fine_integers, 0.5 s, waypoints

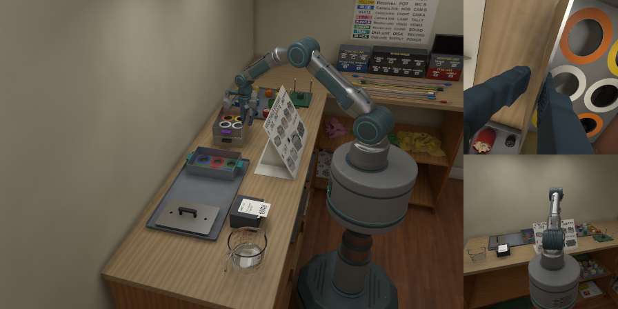R 639 -268 85, 1 0 -100, 100 9 1, 16. Base. Camera 157 1405 1116, 26 -77 -58, -95 -30 -3
63906,-26792,8512,21168,23147,72,1600,0,0,0

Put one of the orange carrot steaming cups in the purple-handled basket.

63965,-26721,12444,21181,23114,97,1600,-20,17,-2
